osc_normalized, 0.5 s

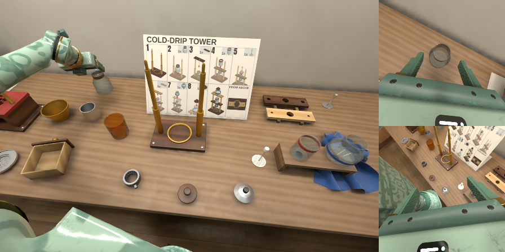R 361 -186 1222, 19 72 -67, 97 -26 0, 110. L 596 623 936, 58 32 -75, 49 -87 1, 80. Base. Camera 152 26 1331, 59 22 -78, 35 -94 0

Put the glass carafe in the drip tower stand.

[0.000, 0.000, 0.000, 0.000, 0.000, 0.000, -1.00, 0.032, 0.023, -0.041, 0.008, 0.015, 0.009, -0.45, 0.000, 0.000, 0.000]
